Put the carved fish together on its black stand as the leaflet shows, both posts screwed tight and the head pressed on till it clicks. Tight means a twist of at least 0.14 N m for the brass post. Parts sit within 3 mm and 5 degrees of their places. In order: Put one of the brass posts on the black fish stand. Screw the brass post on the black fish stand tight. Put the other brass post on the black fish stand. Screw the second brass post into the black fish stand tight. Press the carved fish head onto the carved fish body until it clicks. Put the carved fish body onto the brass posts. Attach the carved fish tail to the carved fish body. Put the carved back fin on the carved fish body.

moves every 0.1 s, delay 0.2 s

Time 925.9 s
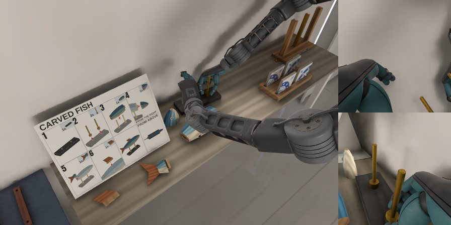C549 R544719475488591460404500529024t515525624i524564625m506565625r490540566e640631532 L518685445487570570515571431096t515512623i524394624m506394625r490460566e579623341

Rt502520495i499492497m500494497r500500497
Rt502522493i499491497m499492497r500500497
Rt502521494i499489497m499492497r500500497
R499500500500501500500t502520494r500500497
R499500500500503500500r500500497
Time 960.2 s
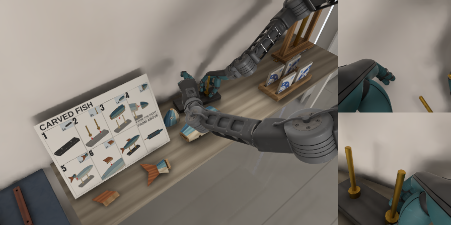C549 R544720476473591468425500566033t515522624i524571626m506569625r490540566e639633529 L518685445487570570515571431096t515512623i524394624m506394625r490460566e580623341

R498501500499477500500
Rm500505502
Rm500505502
R500501498500499500500m500505502
hold
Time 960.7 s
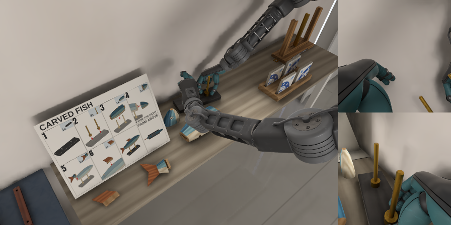C549 R544719476488591460404500530034t515522624i524571626m506571625r490540566e636627533 L518685445486570570515571431096t515512623i524394624m506394625r490460566e580623341

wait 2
Rt500504500i500496500m500499501
Rt500508500i500493500m500494500
R499501498t501512497i499494498m500494498r500501499
Rt502524492i498488496m499487495r500500497
Rt504534485i498485494m499484493
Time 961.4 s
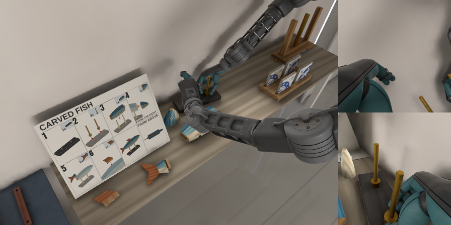C549 R544719476488591460404500529024t515527624i523565625m506567625r490540565e636627533 L518685445486570570515571431096t515512623i524394624m506394625r490460566e580623341

Rt504531487i498485495r500500497
R497499500500500501500i498484495m500489496r500500497
R499501499500507501500m500488496e502505498
R501502499500516500500m500488495r500501497
R502503499500522500500
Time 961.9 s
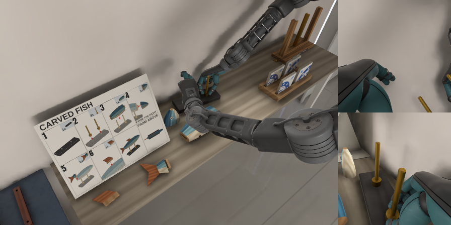C549 R544720476485591461407500536016t514532623i523563625m506563624r490540560e636628532 L518685445487570570515571431096t515512623i524394624m506394625r490460566e580623341

R502504499500524500500i498484494r500501497
R503504499500525500500
R503504499500525500500t510528488m499486494r500501498
R503504499500525499500e497516482
R503504500500526499500t513526489m498484493r500501499e494515480
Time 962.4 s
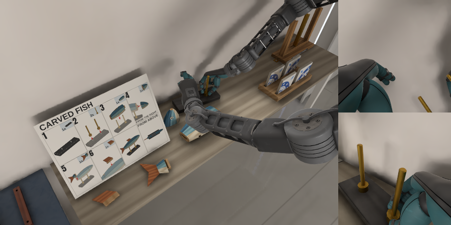C549 R544720475470590469428500569014t508534622i524562625m507565624r490542557e640637526 L518685445487570570515571431096t515512623i524394624m506394625r490460566e579623341

R503504500500526500500e494516478
R504505500501526500500t517525489i496485493m498483492r500501499e494517475
R504505500501526499500e492516473
R503505499500526499500t519525490i496483493m499485493e491515472
R503505499500518499500t521524490
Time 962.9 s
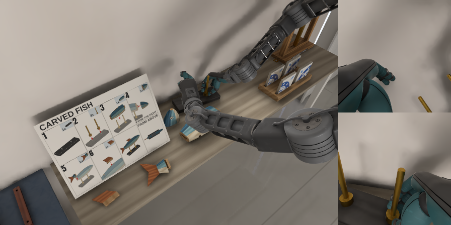C549 R544720476460590485465500594011t505537620i524563624m506564624r490543555e636644515 L518685445487570570515571431096t515512623i524394624m506394625r490460566e580623341

R501504498500508500500t518526489i497478492m500487495
R500502500t514522490i496476491m500497500
Rt507525488i496479493m500497500
Rt506526488i495478493m500497499
R499501500500498499500t506519492i495483495m500501501r500499502
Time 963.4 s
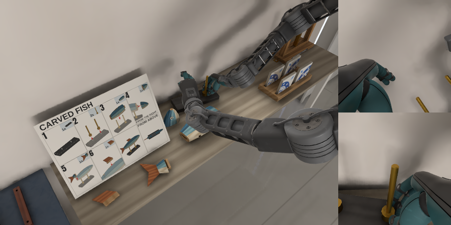C549 R545720476458590492481500598003t512540621i526565625m505550619r490543555e635647511 L518685445487570570515571431096t515512623i524394624m506394625r490460566e580623341

R499500501500494499500t505500500i497494498m501511504r500498506
R498500501500491500500t504484503i497504499m501520505r500499507
R499499501500490500500t504481503i499506499m501521505r500498508
R499499499499493500500t504481503i499507500m500515503r500499505
R500500500t501491501m500509502
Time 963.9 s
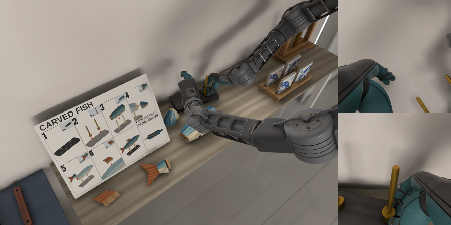C549 R545720476460591488470500595025t514528623i524569625m506567624r490541563e636645514 L518685445487570570515571431096t515512623i524394624m506394625r490460566e580623341

Rt500498500i500501500m500507501r500500501
Rt500502500m500505501
hold
R502495501
R505486502m500502501
R509475503t499500500m500498500e504491515
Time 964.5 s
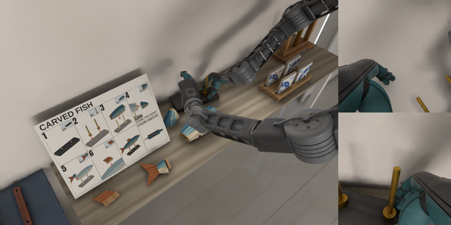C549 R545719476460591486468500595038t516521624i524572625m506576626r490540566e637645515 L518685445487570570515571431096t515512623i524394624m506394625r490460566e579623341

R513468505m500496500e506488520
R514465506e509488520
R515466505e509488518
R510477503
R504491501
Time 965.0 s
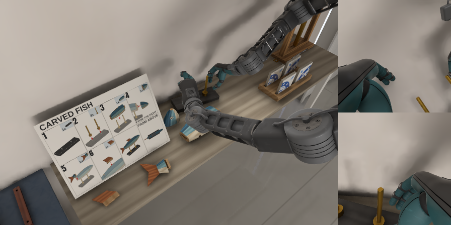C549 R551704478460591486468500595037t515521624i524572625m506573626r490540566e641639525 L518685445487570570515571431096t515512623i524394624m506394625r490460566e579623341

hold
hold
hold
hold
hold
R499500501
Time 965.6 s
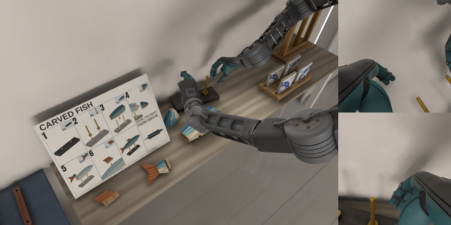C549 R553700478460591486468500595036t515521624i524572625m506573626r490540566e641638526 L518685445487570570515571431096t515512623i524394624m506394625r490460566e580623341

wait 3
Ri500501500
Rt500494501i500508502m500504500r500499503
Rt500483501i499518502m499514501r500497519
Rt500473500i498527500m498524501r498519546
Rt500474498i497524497m498526500r498553551
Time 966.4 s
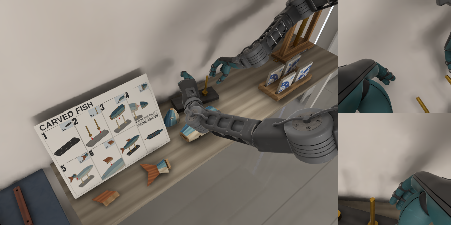C549 R553700479460591486468500595059t515510626i524586628m506582627r490537579e641638526 L518685445487570570515571431096t515512623i524394624m506394625r490460566e580623341

Rt500483497m499520498r498566532
Rm499510498
Rr500518498
Rr500506499
R500495500t500509501i500491501m500490500r500492499
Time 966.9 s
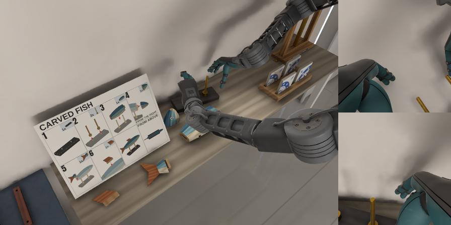C549 R553700479460591486468500595096t515488623i521606624m504606625r488604622e641638526 L518685445487570570515571431096t515512623i524394624m506394625r490460566e580623341

R500482499t500511501i500488501m500488500r500489500
R500473500t500515501i500487500m500488500r500489500
R499474500t500512500i500489500m500488500r500488500
R500478500t500512500i500488500m500488500r500489500
R500479499t500502500i500499500m500493500r500494500
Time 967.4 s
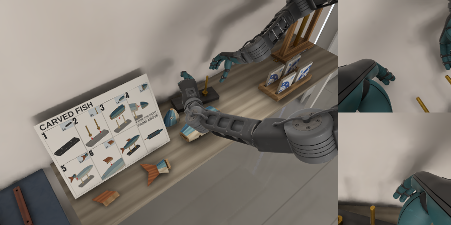C549 R553691479460591486468500595071t515504624i521590625m504591625r488591622e641636528 L518685445487570570515571431096t515512623i524394624m506394625r490460566e579623341

R500480500t501509500i500496500m500499500r500495500e496493504
R500480500t500502500m500498500r500498500e495492504
R500478500t500504500i500495500m500496500r500497500
R500473500t500507500i500496500m500497500r500498500
R500474500t501522497i500488499m500494499
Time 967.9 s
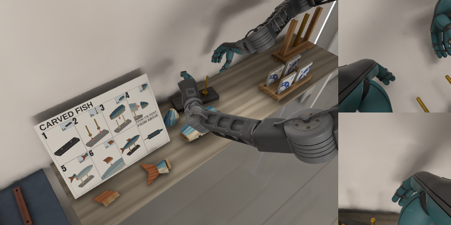C549 R553679478460591486468500595055t515512624i521582625m504582625r488582622e640633530 L518685445487570570515571431096t515512623i524394624m506394625r490460566e579623341

R500485500t500504500i500497500m500498500
Rt500493500i500503500
hold
Ri500503500m500501500
B500500502
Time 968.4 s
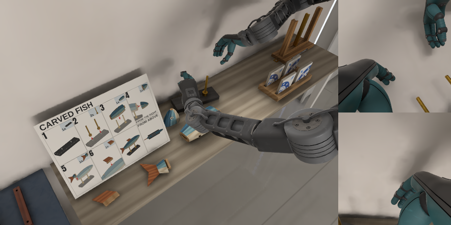C549 R553672478460591486468500595048t515516624i521579625m504579625r488581622e639631531 L518685445487570570515571431096t515512623i524394624m506394625r490460566e580623341

B500500511
B500500524
B500500539
B501500551
B501501561
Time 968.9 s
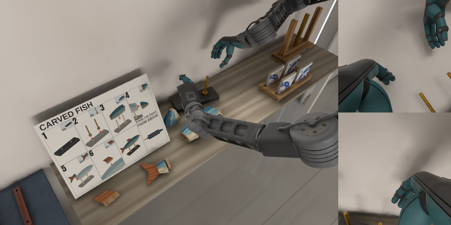C549 R548672471461591484462500592051t515514624i521580625m504580625r488581622e631631528 L516685435482570569520571432096t515512623i524394624m506394625r490460566e584623335

B500501568
B501500572
B501500573
B500501571
B500501566
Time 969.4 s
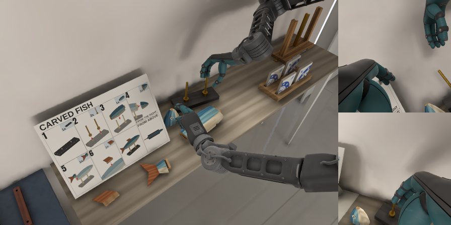C549 R536672438466591474440500580051t515514624i521580625m504580625r488581622e601631514 L513685395465570562536571440096t515512623i524394624m506394625r490460566e605623316

B501500558
B501500548
B500500535
B500500521
R500500501
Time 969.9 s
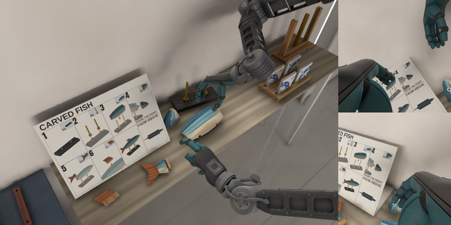C549 R533672410472591468425500566051t515514624i521580625m504580625r488581622e581631498 L519685363453570554547571448096t515512623i524394624m506394625r490460566e625623304

hold
hold
hold
hold
R490508509504503496500
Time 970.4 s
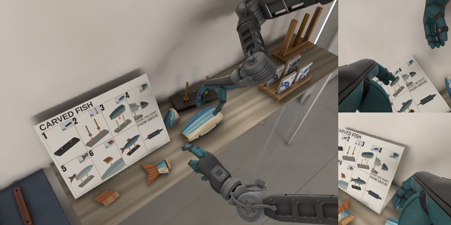C549 R533672408473591468424500565051t515514624i521580625m504580625r488581622e580631497 L520685361453570553548571449096t515512623i524394624m506394625r490460566e626623304

R480516517507505492500
R476518519508506490500
R478518518508506491500
R481516516507505492500
R484514515506504493500
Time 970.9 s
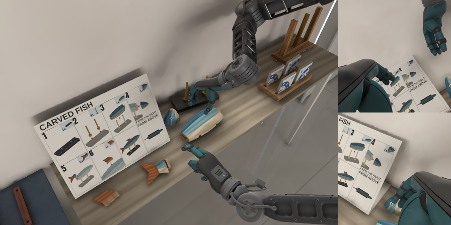C549 R524680416483596480430502571051t515514624i521580625m504580625r488581622e578631495 L520685361453570553548571449096t515512623i524394624m506394625r490460566e626623304

R484513515506505493500
R483514515506505493500e493497490
R482515514506505493500
R481515516507505493500
R483514515506504493500
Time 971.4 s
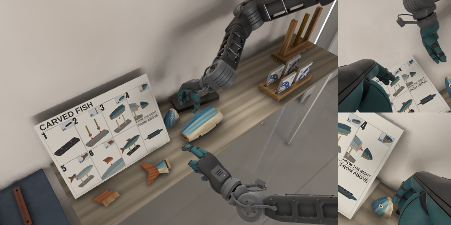C549 R515688425495600492437503578051t515514624i521580625m504580625r488581622e576631490 L520685361453570553548571449096t515512623i524394624m506394625r490460566e626623304

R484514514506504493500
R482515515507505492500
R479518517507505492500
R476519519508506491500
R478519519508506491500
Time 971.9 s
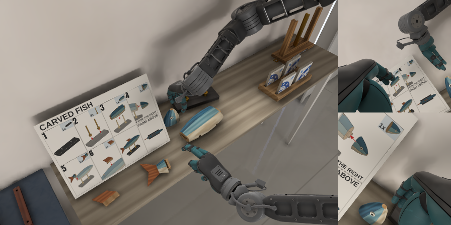C549 R506697434510599504444502583051t515514624i521580625m504580625r488581622e572631481 L520685361453570553548571449096t515512623i524394624m506394625r490460566e626623304

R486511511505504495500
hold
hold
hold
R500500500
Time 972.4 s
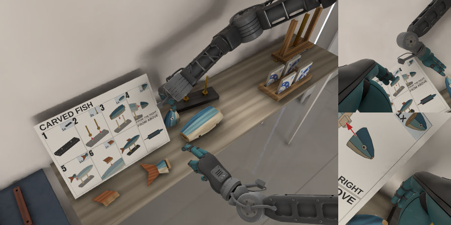C549 R500702440519597511450500586051t515514624i521580625m504580625r488581622e570630471 L520685361453570553548571449096t515512623i524394624m506394625r490460566e626623304

R501497499
R503486497
R504477494
R504481492
R504491492500501500500
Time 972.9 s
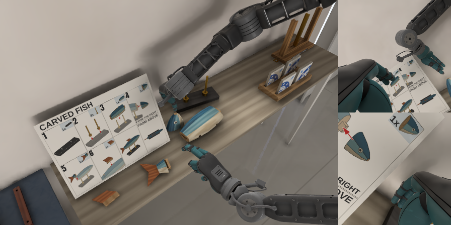C549 R502695438519598511450500586051t515514624i521580625m504580625r488581622e569629473 L520685361453570553548571449096t515512623i524394624m506394625r490460566e626623304

R505502492
R504510492
R504521492501501500500e501504487
R504524493
R503515496
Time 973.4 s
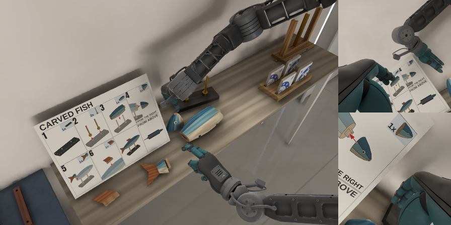C549 R504700434519597512451499587051t515514624i521580625m504580625r488581622e569630470 L520685361453570553548571449096t515512623i524394624m506394625r490460566e626623304

hold
hold
hold
R500515499
R501529499499500499500
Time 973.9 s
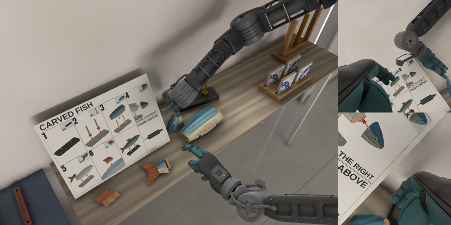C549 R504703433519598512451499587051t515514624i521580625m504580625r488581622e570631468 L520685361453570553548571449096t515512623i524394624m506394625r490460566e626623304

R503534500
R502531501
R501526501
R501520500
R501512500
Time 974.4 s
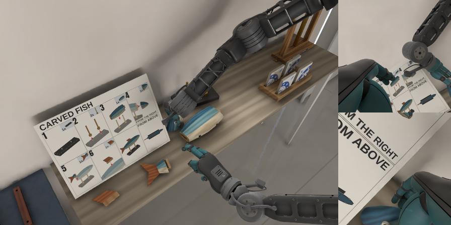C549 R505719433520597511451500587051t515514624i521580625m504580625r488581622e573635460 L520685361453570553548571449096t515512623i524394624m506394625r490460566e626623304

hold
hold
Rt500507500i500494500m500494500r500494500
Rt500513500i500488500m500488500r500488500
Ri500488500m500488500r500488500
Rt500503500i500492500
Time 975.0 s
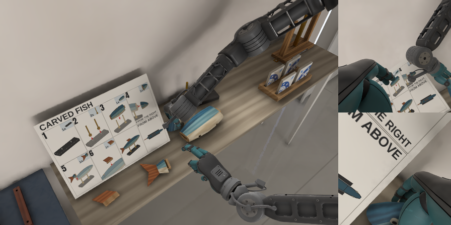C549 R506721433520597511451500587044t515517624i521576625m504576625r488577622e573635458 L520685361453570553548571449096t515512623i524394624m506394625r490460566e626623304

Rt501510498i500495499m500499499
Rt502527491i500487495m500495497
Rt504542483i499480493m500491496
Rt504539483i499478492m501489496r500494498
Rt504539483i499474491m501486495r500492497
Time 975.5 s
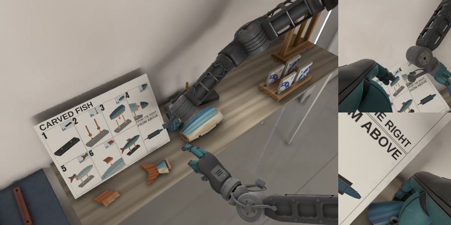C549 R506721433520597511451500587031t516525624i521570625m504570625r488568622e573635458 L520685361453570553548571449096t515512623i524394624m506394625r490460566e626623304

hold
Rr501494498
Rr501495499
hold
hold
